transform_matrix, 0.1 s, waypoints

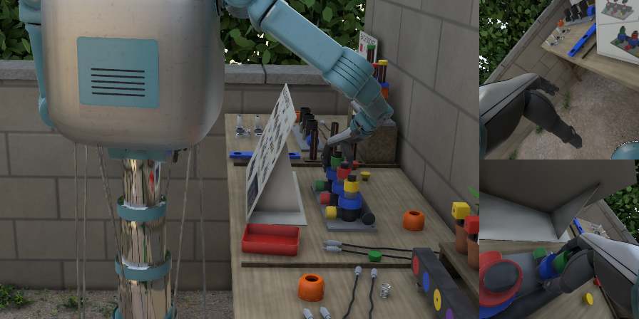R 266 -495 73, -1 0 -100, 66 75 -1, 52, tips 16 14 124, 21 82 125, 4 81 125. L 282 -35 94, 0 0 -100, -100 0 0, 96, tips 15 12 123, 21 -106 124, 4 -106 125. Base. Camera -1522 -420 670, 95 11 -31, 12 -99 2
right matrix: -0.752 0.660 -0.005 0.266 0.660 0.752 -0.003 -0.495 0.002 -0.006 -1.000 0.073; gripper: 0.052; thumb: 0.016 0.014 0.124; index: 0.021 0.082 0.125; middle: 0.004 0.081 0.125
left matrix: 0.000 -1.000 0.001 0.282 -1.000 0.000 0.000 -0.035 0.000 -0.001 -1.000 0.094; gripper: 0.096; thumb: 0.015 0.012 0.123; index: 0.021 -0.106 0.124; middle: 0.004 -0.106 0.125
base: 0.000 0.000 0.000

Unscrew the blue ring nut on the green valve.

right matrix: -0.972 0.233 -0.002 0.266 0.233 0.972 -0.005 -0.495 0.001 -0.005 -1.000 0.073; gripper: 0.036; thumb: 0.019 0.058 0.110; index: 0.020 0.052 0.118; middle: 0.004 0.065 0.122
left matrix: 0.000 -1.000 0.000 0.282 -1.000 0.000 0.000 -0.035 0.000 0.000 -1.000 0.094
base: 0.000 0.000 0.001
